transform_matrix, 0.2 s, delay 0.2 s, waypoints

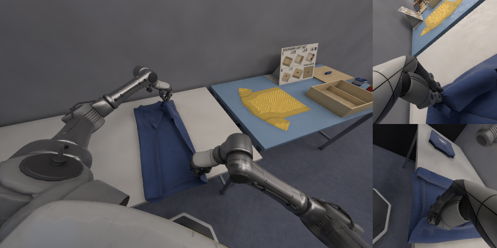R 349 61 83, 0 0 -100, -24 97 0, 0, tips 18 45 135, 25 56 136, 9 55 137, -11 52 132. L 721 415 110, 6 6 -100, -74 68 0, 0, tips 17 -40 135, 26 -53 135, 9 -55 135, -11 -51 132. Base. Head 22 48. Camera 129 32 642, 62 25 -75, 38 -93 0
right matrix: -0.972 -0.236 -0.005 0.349 -0.236 0.972 0.000 0.061 0.005 0.001 -1.000 0.083; gripper: 0.000; thumb: 0.018 0.045 0.135; index: 0.025 0.056 0.136; middle: 0.009 0.055 0.137; ring: -0.011 0.052 0.132
left matrix: -0.675 -0.736 0.060 0.721 -0.733 0.677 0.063 0.415 -0.087 -0.002 -0.996 0.110; gripper: 0.000; thumb: 0.017 -0.040 0.135; index: 0.026 -0.053 0.135; middle: 0.009 -0.055 0.135; ring: -0.011 -0.051 0.132
base: 0.000 0.000 0.000
head: 0.385 0.837

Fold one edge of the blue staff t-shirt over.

right matrix: -0.968 -0.252 -0.004 0.339 -0.252 0.968 0.003 0.072 0.003 0.003 -1.000 0.077; thumb: 0.023 0.085 0.112; index: 0.020 0.034 0.125; middle: 0.005 0.039 0.128
left matrix: -0.659 -0.751 0.037 0.705 -0.750 0.660 0.045 0.434 -0.058 0.002 -0.998 0.097; thumb: 0.023 -0.083 0.112; index: 0.018 -0.030 0.124; middle: 0.006 -0.043 0.129
base: 0.000 0.000 -0.001
